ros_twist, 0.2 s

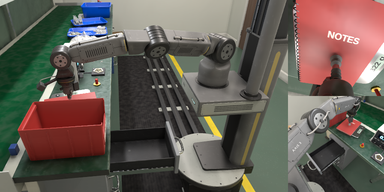R 712 160 299, 0 0 -100, 64 -77 0, 40. Base. Camera 505 952 801, -10 -85 -52, -99 11 0

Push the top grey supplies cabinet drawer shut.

twist: {linear: {x: -0.017, y: 0.005, z: 0.081}, angular: {x: 0.02, y: -0.02, z: 0.02}}
gripper: {position: 0.040}
cmd_vel: {linear: {x: 0.000, y: 0.000}, angular: {z: 0.00}}
